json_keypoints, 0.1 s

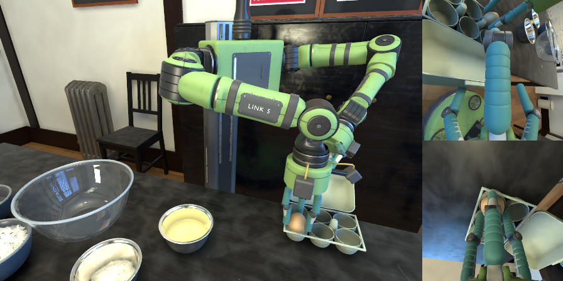R 555 -138 52, -1 0 -100, -99 -17 1, 38. L 467 -13 92, 28 -82 -50, 1 -52 85, 102. Camera 842 -472 416, -84 37 -40, 41 91 -1
{"right": {"points": [555.3, -138.5, 171.5, 583.0, -133.5, 51.4, 526.1, -143.1, 51.7]}, "left": {"points": [433.5, 85.1, 152.0, 467.2, -45.0, 143.8, 466.1, 18.5, 39.6]}}

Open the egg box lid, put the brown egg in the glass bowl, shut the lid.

{"right": {"points": [555.2, -138.6, 200.5, 582.1, -133.7, 80.4, 527.0, -143.0, 80.7]}, "left": {"points": [433.3, 85.2, 152.2, 467.0, -44.9, 144.1, 466.0, 18.6, 39.9]}}
